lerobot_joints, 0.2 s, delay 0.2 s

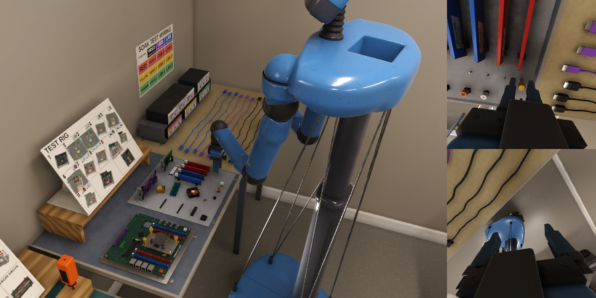R joints 35 0 114 0 -113 -18, 360 -411 95, 0 0 -100, -29 -96 0, 94. L joints -30 9 91 0 -100 44, 438 9 32, 0 0 -100, 25 -97 0, 25. Torso joints 831. Base. Camera -344 1247 1178, 42 -70 -58, -83 -55 5
{"right_j1.pos": 35.1, "right_j2.pos": -0.3, "right_j3.pos": 113.8, "right_j4.pos": 0.3, "right_j5.pos": -113.4, "right_j6.pos": -18.0, "right_grip.pos": 100, "left_j1.pos": -29.9, "left_j2.pos": 9.1, "left_j3.pos": 90.9, "left_j4.pos": 0.2, "left_j5.pos": -99.9, "left_j6.pos": 44.2, "left_grip.pos": 27, "t1.pos": 831.4, "forward.pos": 0.0, "left.pos": 0.0, "turn_left.pos": 0.0}

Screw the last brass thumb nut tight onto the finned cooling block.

{"right_j1.pos": 35.1, "right_j2.pos": -0.3, "right_j3.pos": 113.8, "right_j4.pos": 0.3, "right_j5.pos": -113.4, "right_j6.pos": -18.0, "right_grip.pos": 100, "left_j1.pos": -30.0, "left_j2.pos": 9.1, "left_j3.pos": 90.9, "left_j4.pos": 0.2, "left_j5.pos": -99.9, "left_j6.pos": 44.2, "left_grip.pos": 0, "t1.pos": 831.4, "forward.pos": 0.0, "left.pos": -0.1, "turn_left.pos": 0.0}
